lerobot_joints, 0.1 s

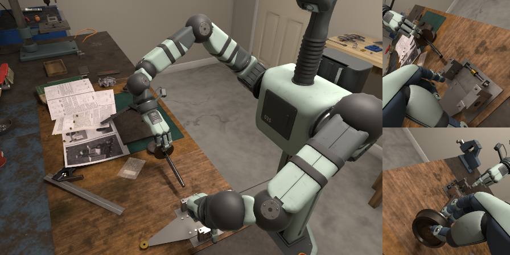R joints 138 11 9 82 -43 -55 -64, 507 -93 994, 0 2 -100, -17 99 2, 10, tips 17 32 104, 20 55 105, 4 54 103, -8 34 55. L joints 139 19 -3 83 -44 -55 -67, 517 202 977, 0 0 -100, -1 100 0, 60, tips 12 10 103, 13 -89 104, 5 -37 63, -9 -33 55. Torso joints 655. Base. Camera 711 519 1544, -36 -71 -60, -90 45 0
{"right_j1.pos": 137.8, "right_j2.pos": 11.3, "right_j3.pos": 9.1, "right_j4.pos": 82.4, "right_j5.pos": -42.9, "right_j6.pos": -54.9, "right_j7.pos": -63.9, "right_grip.pos": 12, "right_thumb_x.pos": 16.7, "right_thumb_y.pos": 32.0, "right_thumb_z.pos": 104.3, "right_index_x.pos": 19.5, "right_index_y.pos": 55.3, "right_index_z.pos": 105.2, "right_middle_x.pos": 3.9, "right_middle_y.pos": 53.6, "right_middle_z.pos": 103.3, "right_ring_x.pos": -8.3, "right_ring_y.pos": 34.1, "right_ring_z.pos": 55.5, "left_j1.pos": 139.4, "left_j2.pos": 19.2, "left_j3.pos": -3.2, "left_j4.pos": 83.3, "left_j5.pos": -43.9, "left_j6.pos": -54.7, "left_j7.pos": -67.3, "left_grip.pos": 75, "left_thumb_x.pos": 12.3, "left_thumb_y.pos": 10.4, "left_thumb_z.pos": 103.1, "left_index_x.pos": 13.2, "left_index_y.pos": -88.6, "left_index_z.pos": 103.9, "left_middle_x.pos": 4.9, "left_middle_y.pos": -36.6, "left_middle_z.pos": 62.6, "left_ring_x.pos": -8.7, "left_ring_y.pos": -33.4, "left_ring_z.pos": 55.3, "t1.pos": 654.6, "forward.pos": 0.0, "left.pos": 0.0, "turn_left.pos": 0.0}

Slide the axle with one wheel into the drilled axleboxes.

{"right_j1.pos": 137.9, "right_j2.pos": 11.4, "right_j3.pos": 9.2, "right_j4.pos": 82.4, "right_j5.pos": -43.0, "right_j6.pos": -55.1, "right_j7.pos": -63.8, "right_grip.pos": 0, "right_thumb_x.pos": 18.2, "right_thumb_y.pos": 59.8, "right_thumb_z.pos": 89.8, "right_index_x.pos": 17.8, "right_index_y.pos": 40.7, "right_index_z.pos": 100.0, "right_middle_x.pos": 4.1, "right_middle_y.pos": 41.0, "right_middle_z.pos": 96.7, "right_ring_x.pos": -8.3, "right_ring_y.pos": 34.2, "right_ring_z.pos": 55.5, "left_j1.pos": 138.0, "left_j2.pos": 18.8, "left_j3.pos": -3.9, "left_j4.pos": 83.9, "left_j5.pos": -43.9, "left_j6.pos": -52.9, "left_j7.pos": -68.7, "left_grip.pos": 57, "left_thumb_x.pos": 12.3, "left_thumb_y.pos": -1.0, "left_thumb_z.pos": 104.2, "left_index_x.pos": 12.1, "left_index_y.pos": -77.6, "left_index_z.pos": 105.0, "left_middle_x.pos": 4.8, "left_middle_y.pos": -36.2, "left_middle_z.pos": 62.6, "left_ring_x.pos": -8.7, "left_ring_y.pos": -33.4, "left_ring_z.pos": 55.3, "t1.pos": 654.7, "forward.pos": 0.0, "left.pos": 0.0, "turn_left.pos": 0.0}
